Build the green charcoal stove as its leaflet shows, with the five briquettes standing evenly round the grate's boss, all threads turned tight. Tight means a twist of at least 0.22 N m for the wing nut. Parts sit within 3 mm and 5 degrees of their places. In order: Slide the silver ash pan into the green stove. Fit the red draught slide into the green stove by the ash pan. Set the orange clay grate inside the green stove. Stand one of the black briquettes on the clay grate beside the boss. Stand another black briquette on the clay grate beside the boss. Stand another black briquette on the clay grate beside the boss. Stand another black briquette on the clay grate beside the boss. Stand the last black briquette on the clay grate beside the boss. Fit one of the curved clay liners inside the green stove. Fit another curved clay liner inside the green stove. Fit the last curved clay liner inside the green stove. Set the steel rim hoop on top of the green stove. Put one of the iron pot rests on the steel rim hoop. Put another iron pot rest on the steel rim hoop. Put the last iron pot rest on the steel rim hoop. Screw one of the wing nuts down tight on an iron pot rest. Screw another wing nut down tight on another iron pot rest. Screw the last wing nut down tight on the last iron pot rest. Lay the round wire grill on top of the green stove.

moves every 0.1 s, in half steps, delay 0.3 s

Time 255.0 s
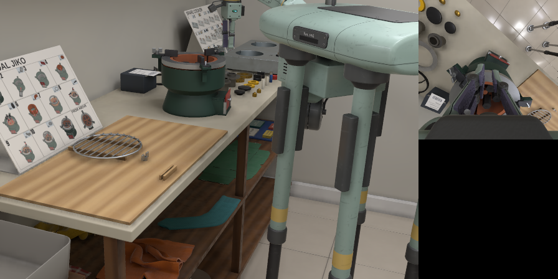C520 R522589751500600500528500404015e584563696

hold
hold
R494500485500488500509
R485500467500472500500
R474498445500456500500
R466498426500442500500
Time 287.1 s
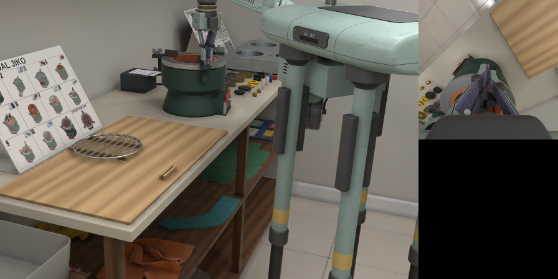C520 R501594711500600500406500467004e584565697

R500498500500612500500
R500498500500610500500e499498498
R500498500500610500500e497510507
R500498500502614499500
R500498500502612499500e499498498
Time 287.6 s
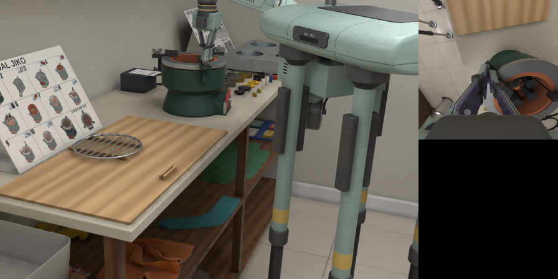C520 R501594711500600500425500566003e584564696

R500498500500612500500e498502501
R500498500500612500500e499498498
R500498500500612500500e497502502
R500498500500614500500e499498498
R500498500500612500500e499496498
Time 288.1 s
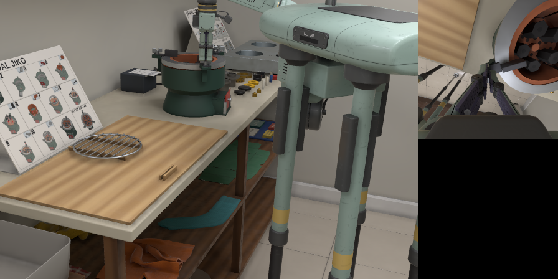C520 R501594711500600500522500598003e584564696

R500498500500612500500e496506505
R500498500500614500500
R500498500500612500500e499498498
R500498500500612500500e498500501
R500498500500614500500e500498500
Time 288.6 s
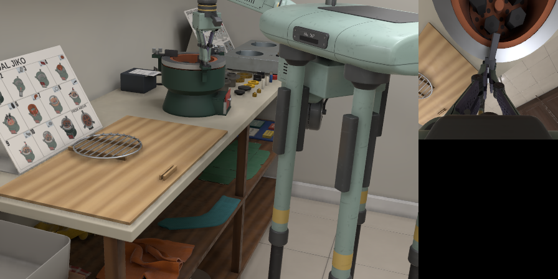C520 R501594711500600500596500528003e584564696

R500498500500614500500e499504503
R500498500500610500500
R500498500500612500500e502494496
R500498500500612500500
R500498500500604500500
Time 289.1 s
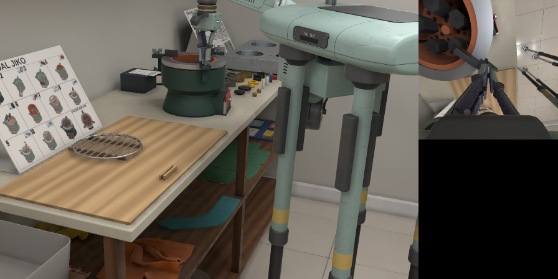C520 R501594711500600500571500430003e584564696

R500498500500568500500
hold
hold
hold
R500498500500500500514
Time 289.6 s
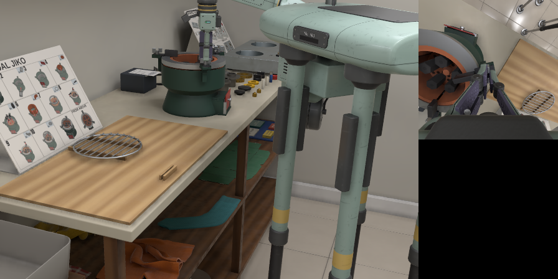C520 R501594711500600499507499400003e585560694

hold
hold
hold
hold
hold
R500494500
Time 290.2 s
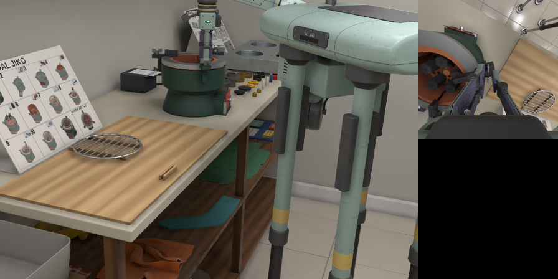C520 R501594711500600499507499400020e585560693

R500486500
R499484498500474500500
R500490500500430500500
R500498500500398500500
R500502500500390500500e488540525
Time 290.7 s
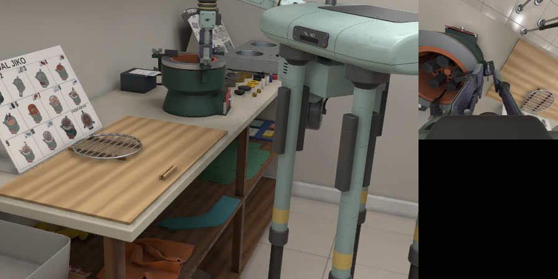C520 R501591711500600500515500401020e584560694

R500502500500388500500
R500500500500388500500e486534519
R498500501500390500500e491518511
R500500500500388500500e496506505
R500500500502386499500e500500500
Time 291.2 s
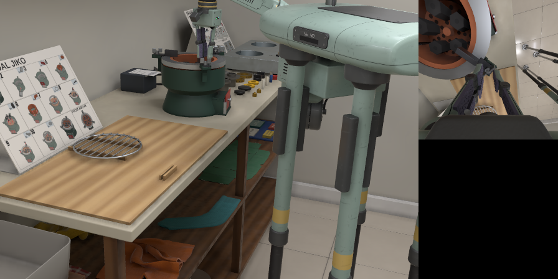C520 R501591711500600500592500460020e581571700

R500500500500386500500e500500500
R500500500500386500500e500500500
R500500500500390500500e500500500
R500500500500388500500e500500500
R500500500500388500500e497498499
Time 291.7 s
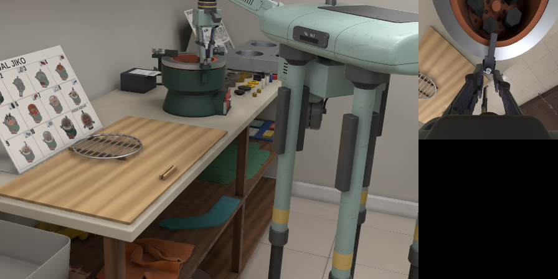C520 R501591711500600500579500562020e580572701

R500500500500388500500e502500499
R500500500500386500500e500500500
R500500500500388500500e500498500
R500500500500390500500e499496498
R500500500500388500500e500500500
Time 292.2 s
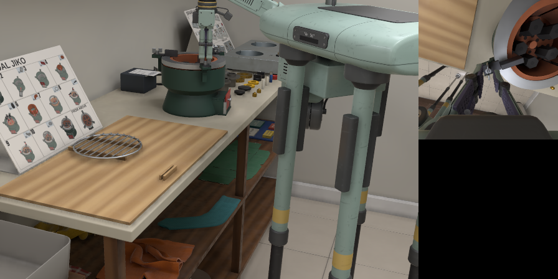C520 R501591711500600500484500599020e580572701

R500500500500388500500e500502500
R500500500500388500500e500500500
R500500500500388500500e500500500
R500500500500386500500e500500500
R500500500500388500500e502500499
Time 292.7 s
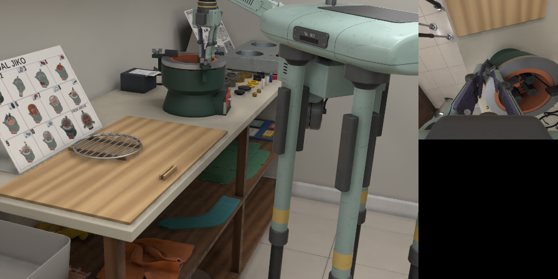C520 R501591711500600500406500535020e580572701

R500500500500390500500e502498499
R500500500500390500500e500500500
R500500500500386500500e500500500
R500500500500388500500e500500500
R500502500500412500500e503500501
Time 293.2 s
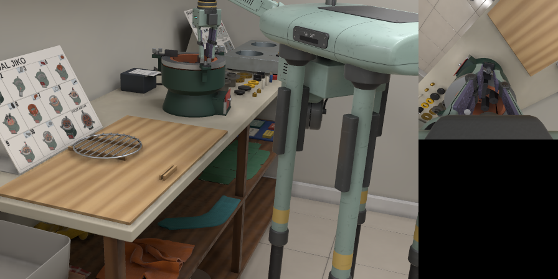C520 R501591711500600500425500434020e580572701

R500508500500456500500
R500510500
hold
hold
hold
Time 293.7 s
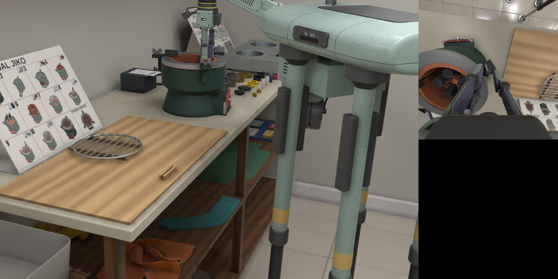C520 R501593711500600500476500403020e580572701

R500500500500500500494
hold
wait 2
R500502500
R500506500
R500508500
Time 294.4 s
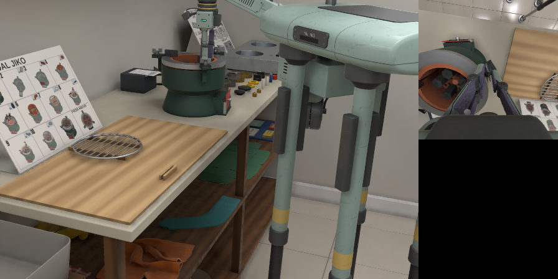C520 R501593711500600500476500403014e580572701

R500506500
hold
hold
R500500500500548500486e508482490
R500500500500598500500e514464478
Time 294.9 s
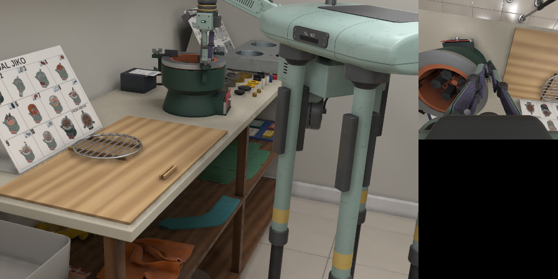C520 R501594711500600500476500403014e581573702

R499498498500614500500
R499498498500614500500e513462477
R500498500500614500500e508478487
R500498500500614500500e502498499
R500498500500616500500
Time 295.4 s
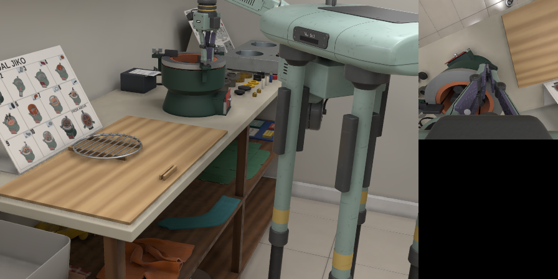C520 R501594711501600500420500440004e583565697

R500498500500616500500e502500499
R500498500500616500500
R500498500502614499500e499498498
R500498500502616499500e498506504
R500498500500614500500e499504503
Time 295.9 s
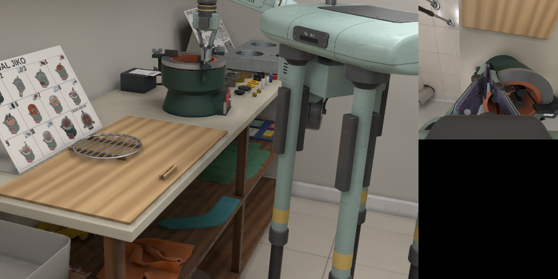C520 R501594711500600500410500543003e584564696

R500498500502616499500e500500500
R500498500502616499500e497500499
R500498500500616500500e499496498
R500498500500614500500e497498499
R500498500500616500500e497498499
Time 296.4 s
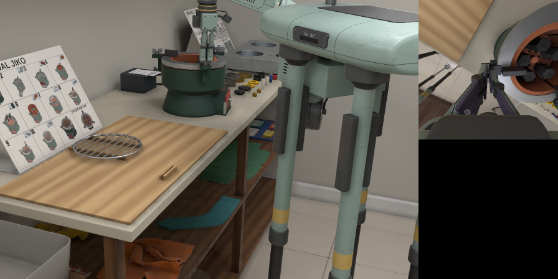C520 R501594711500600500496500600003e584565697

R500498500500614500500e499496498
R500498500500614500500e498502501
R500498500500614500500e500500500
R500498500500614500500e501496497
R500498500500616500500e497502502
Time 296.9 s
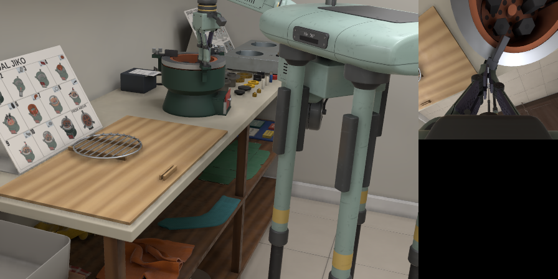C520 R501594711500600500587500549003e584565697

R500498500500616500500e502500499
R500498500500610500500e500500500
R500498500500566500500
R500498500500526500500
hold
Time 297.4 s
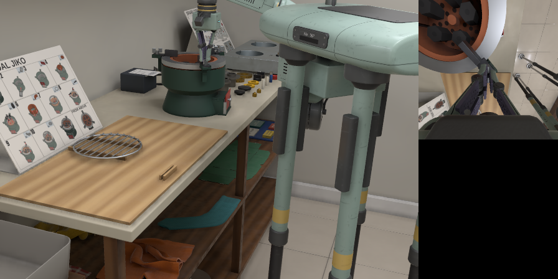C520 R501594711500600500585500447003e584565697

hold
hold
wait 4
R500496500500518500500
R500496500500530500500
R500496500500524500500
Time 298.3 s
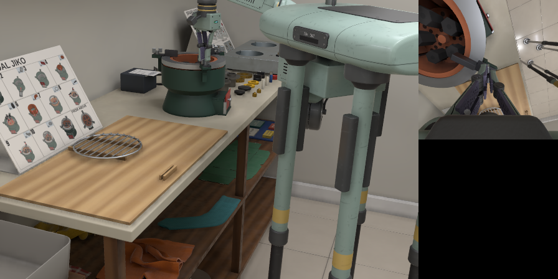C520 R501594711500600500573500431003e584565697

hold
hold
R500496500501502502510
R500496500501502502509
hold
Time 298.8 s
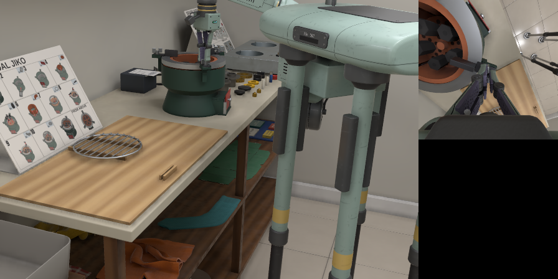C520 R501594711500600500563499422003e584563696

hold
R499498498
R497480495
R491460487499498498500
R466466458499492498500e460494501
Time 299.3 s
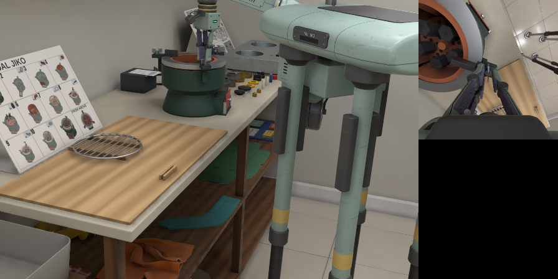C520 R501594711500600500562500422015e584563696

R441484429500488500500e442506511
R430504415500486500500
R427514412500484500500
R427530412500484500500
R430542415500484500500
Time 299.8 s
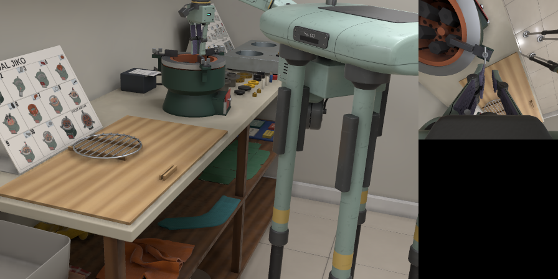C520 R489588698500600500568500427015e573562696

R431550417500484500500e436506495
R435550419499486503500e430522500
R433550417499486503500e420538504
R431552417498484501500
R432550418498484501500
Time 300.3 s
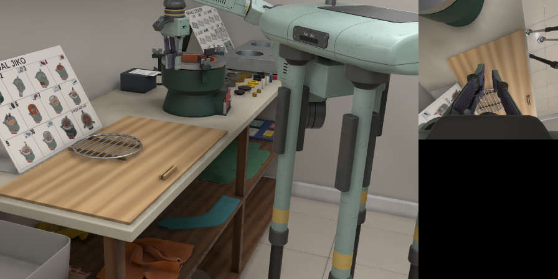C520 R472597677501600501577500436015e554564695

R435550419498486501500
R433550417498486501500
R433550420501486502500e422516464
R431552417501484502500e422516457
R432550418499484503500e422522454
